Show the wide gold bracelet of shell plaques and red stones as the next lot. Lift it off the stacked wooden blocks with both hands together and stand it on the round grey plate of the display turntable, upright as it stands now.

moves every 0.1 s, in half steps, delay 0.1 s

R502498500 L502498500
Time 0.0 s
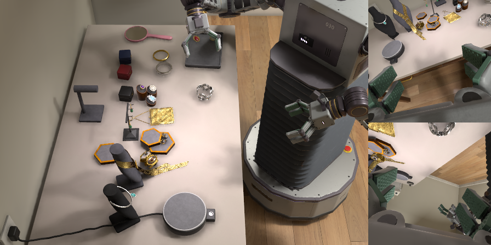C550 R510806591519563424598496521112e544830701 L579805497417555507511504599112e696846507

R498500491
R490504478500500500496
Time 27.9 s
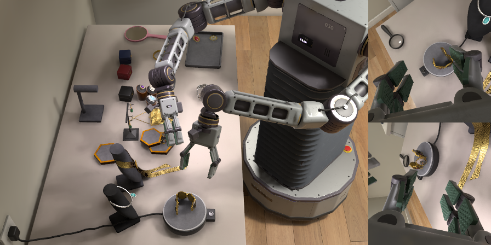C550 R482823499518557420487582556057e502799641 L502804453479581446407500537081e613781489

hold
hold
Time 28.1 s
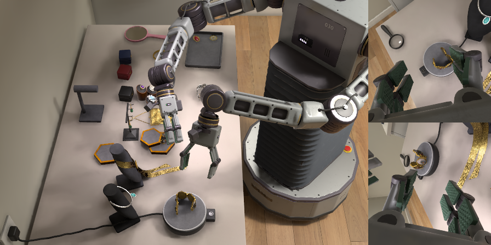C550 R482823499518557420487582556057e502799641 L502804453479581446407500537081e613781489

hold
hold
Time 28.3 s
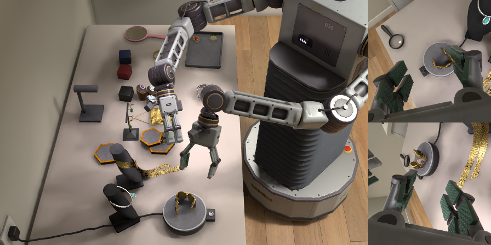C550 R482823499518557420487582556057e502799641 L502804453479581446407500537081e613781489

hold
hold
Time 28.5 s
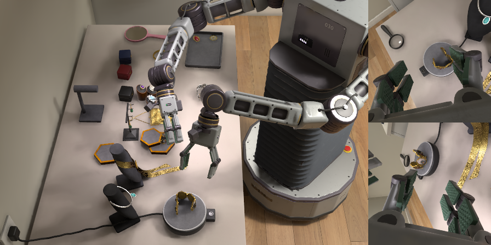C550 R482823499518557420487582556057e502799641 L502804453479581446407500537081e613781489

hold
R502496500
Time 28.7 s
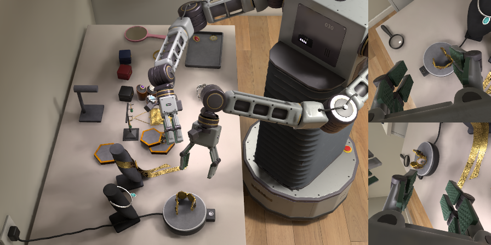C550 R482823499518557420487582556057e502799641 L502804453479581446407500537081e613781489

done
